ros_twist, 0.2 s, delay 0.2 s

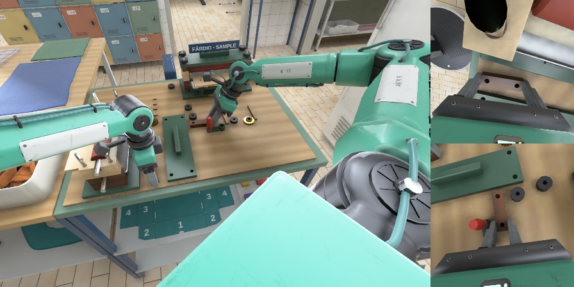R 544 -447 25, 27 42 -87, 84 -55 -1, 23. L 505 -175 24, 0 0 -100, 91 -42 0, 84. Base. Head -44 47. Camera 113 -58 534, 49 -47 -74, -69 -72 0

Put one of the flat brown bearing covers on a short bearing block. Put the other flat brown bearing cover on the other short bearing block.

right_twist: {linear: {x: 0.055, y: 0.074, z: 0.225}, angular: {x: -0.02, y: -0.03, z: 0.04}}
right_gripper: {position: 0.000}
left_twist: {linear: {x: 0.006, y: 0.029, z: 0.243}, angular: {x: 0.00, y: -0.01, z: -0.50}}
left_gripper: {position: 0.074}
cmd_vel: {linear: {x: 0.000, y: 0.000}, angular: {z: 0.00}}
head: {pan: 0.00, tilt: 0.00}
